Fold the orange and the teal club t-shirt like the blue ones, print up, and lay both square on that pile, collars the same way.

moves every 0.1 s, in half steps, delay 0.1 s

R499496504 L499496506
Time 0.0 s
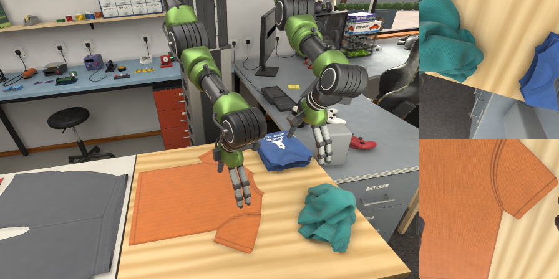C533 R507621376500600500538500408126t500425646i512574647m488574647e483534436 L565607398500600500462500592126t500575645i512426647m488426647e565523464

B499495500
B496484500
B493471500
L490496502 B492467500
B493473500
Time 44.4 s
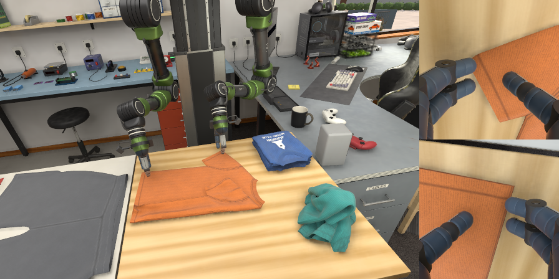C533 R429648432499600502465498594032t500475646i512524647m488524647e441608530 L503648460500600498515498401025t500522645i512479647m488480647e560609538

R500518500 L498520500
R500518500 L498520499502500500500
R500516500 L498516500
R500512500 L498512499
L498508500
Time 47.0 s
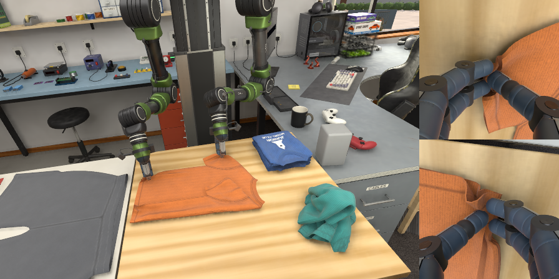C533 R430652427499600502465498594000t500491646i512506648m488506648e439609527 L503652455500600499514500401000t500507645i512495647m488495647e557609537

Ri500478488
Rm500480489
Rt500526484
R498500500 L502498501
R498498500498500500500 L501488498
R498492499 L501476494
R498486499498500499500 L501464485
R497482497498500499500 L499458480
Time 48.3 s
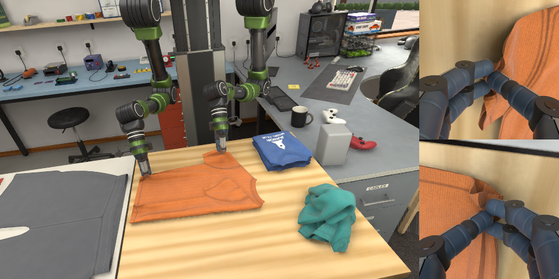C533 R430648425500600500465500594000t500495645i512506647m488502646e439609525 L503643450500600500514500401000t500506645i512495647m488495647e553610532

hold
R500498500 L502498500
hold
hold
hold
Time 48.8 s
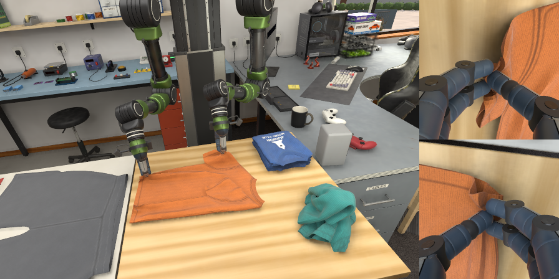C533 R430647425500600500465500594000t500495645i512506647m488502646e439609524 L503642448500600500514500401000t500506645i512495647m488495647e551611531

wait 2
R500496502 L500492500
R500494502 L500484498
R500492500 L501476496
R500492500 L501472494
R500492500 L500470490
R500490500 L501468487
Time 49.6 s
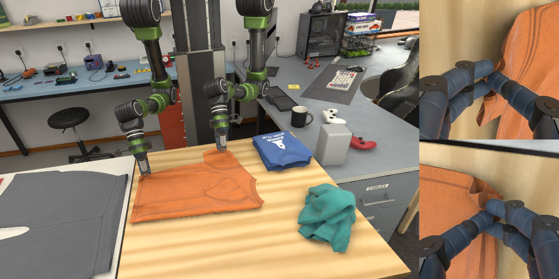C533 R430646424500600500465500594000t500495645i512506647m488502646e439610524 L503639447500600500514500401000t500506645i512495647m488495647e550611530

R500490500 L501468485
R500490500 L502468483
R500492500 L501468479
R500490498 L503468477
R499490496 L502468473
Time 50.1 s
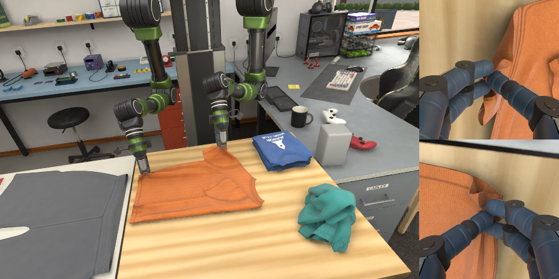C533 R430644424500600500465500594000t500495645i512506647m488502646e439610523 L504633444500600500514500401000t500506645i512495647m488495647e547611526

R501490496 L503468469
R501490494 L503470460
R502490491 L504470456
R501490487 L503472450
R501492487 L502478448
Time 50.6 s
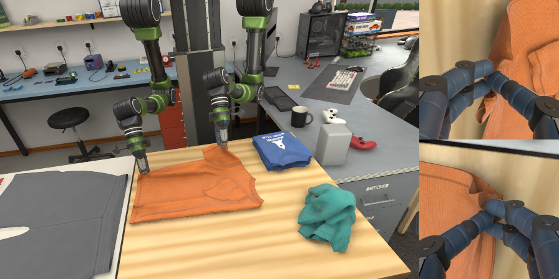C533 R430642423500600500465500594000t500495645i512506647m488502646e438610521 L504626437500600500515500401000t500506645i512495647m488495647e542611519

R501496487 L502486448
R501498487 L503494450
R501500487 L504504454
R501502487 L504512454
R501506487 L504520454
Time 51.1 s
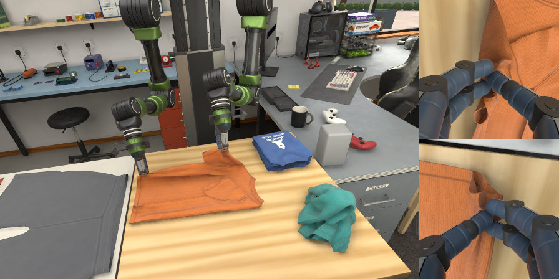C533 R430642420500600500465500594000t500495645i512506647m488502646e438610518 L504624426500600500514500401000t500506645i512495647m488495647e538610510

R503508487 L504524456
R503510485 L504528456
R501508487 L504530456
R501508487 L504532456
R501508487 L502534456
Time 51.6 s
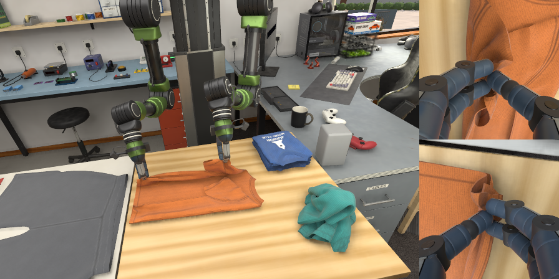C533 R430644417500600500465500594000t500495645i512506647m488502646e437611515 L505629416500600500514500401000t500506645i512495647m488495647e536609505

R501510487 L503536458
R501510487 L503540460
R502510489 L504540462
R502510489 L504538464
R502508491 L503536467
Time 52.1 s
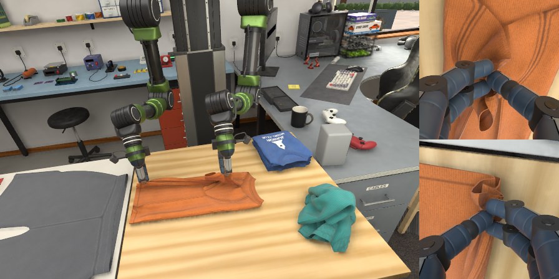C533 R430646414500600500465500594000t500495645i512506647m488502646e437611513 L506637407500600500514500401000t500506645i512495647m488495647e535608500

R500508492 L503532467
R500508492 L503528469
R500506492 L504526472
R501506494 L503522477
R503504493 L501518479
